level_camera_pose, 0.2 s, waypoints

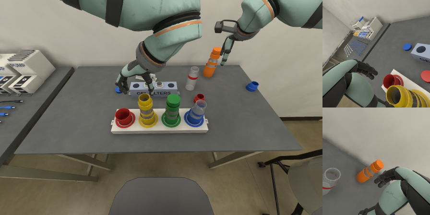R 248 233 416, 0 100 0, 34 0 94, 63, tips 13 2 104, 18 77 105, 4 77 105. L -71 237 236, 0 100 -1, 98 0 -18, 68, tips 13 1 105, 18 -80 105, 3 -79 105. Base. Head 0 43. Camera 442, 0 81 59, 100 0 0
R562558354500600500534500594063t500500500i500500500m500500500 L482559309500600499598500482068t500500500i500500500m500500500 B500500500 E500500

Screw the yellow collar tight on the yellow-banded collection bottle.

R558558352500600499527500596062 L481559309500600499599500514068t500501500
